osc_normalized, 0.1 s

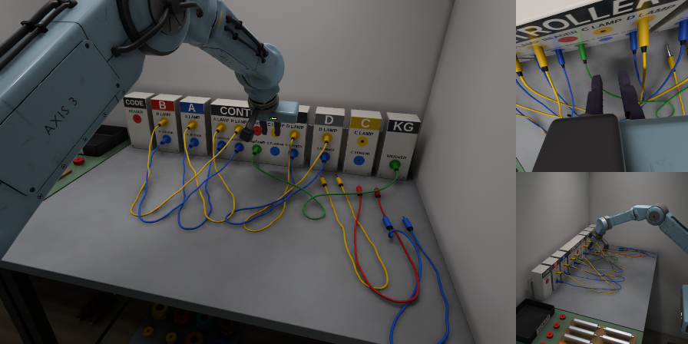R 787 -137 952, 49 1 -87, 1 -100 0, 21. Base. Camera 38 -300 1238, 86 21 -47, 25 -97 1

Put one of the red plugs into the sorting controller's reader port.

[-0.046, -0.133, -0.010, -0.001, 0.002, 0.005, 0.41, 0.000, 0.000, 0.000]
